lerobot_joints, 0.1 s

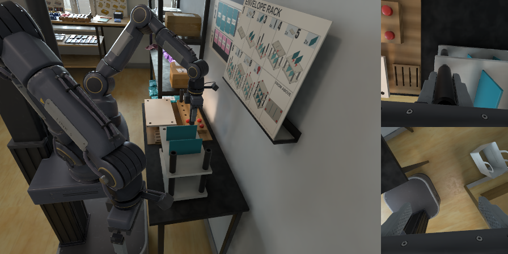R joints 39 -10 -11 121 -18 54 -22, 207 -450 241, 0 0 -100, -33 -94 0, 110. L joints -11 39 20 92 -33 65 47, 465 46 228, 0 0 -100, 1 -100 0, 25. Torso joints 517. Base. Camera 250 -751 772, 21 78 -59, 98 -19 9
{"right_j1.pos": 39.4, "right_j2.pos": -9.9, "right_j3.pos": -10.7, "right_j4.pos": 120.9, "right_j5.pos": -17.7, "right_j6.pos": 54.3, "right_j7.pos": -22.5, "right_grip.pos": 100, "left_j1.pos": -11.4, "left_j2.pos": 38.8, "left_j3.pos": 19.8, "left_j4.pos": 92.0, "left_j5.pos": -33.2, "left_j6.pos": 65.2, "left_j7.pos": 46.9, "left_grip.pos": 22, "t1.pos": 516.6, "forward.pos": 0.0, "left.pos": 0.0, "turn_left.pos": 0.0}

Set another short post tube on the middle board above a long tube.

{"right_j1.pos": 39.4, "right_j2.pos": -9.9, "right_j3.pos": -10.7, "right_j4.pos": 120.9, "right_j5.pos": -17.7, "right_j6.pos": 54.3, "right_j7.pos": -22.5, "right_grip.pos": 100, "left_j1.pos": -11.4, "left_j2.pos": 39.3, "left_j3.pos": 19.5, "left_j4.pos": 92.3, "left_j5.pos": -33.5, "left_j6.pos": 64.5, "left_j7.pos": 47.1, "left_grip.pos": 18, "t1.pos": 516.6, "forward.pos": -0.1, "left.pos": 0.1, "turn_left.pos": 0.0}
